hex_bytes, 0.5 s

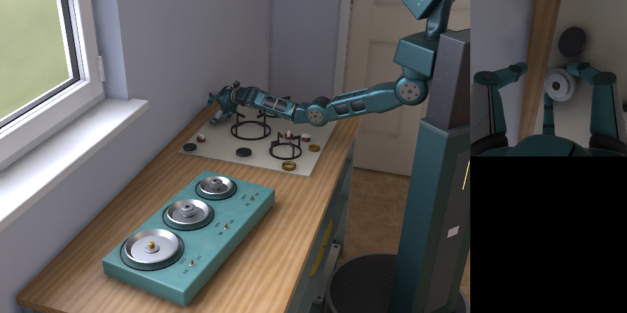R -88 967 2059, -48 76 45, 55 66 -52, 69, tips 0 -47 153, 37 21 153, -34 19 153. Base. Camera 1004, 0 49 87, 100 1 0

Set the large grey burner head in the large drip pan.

50D7F058F7F8732718A1A800800800800800800800800800800800800
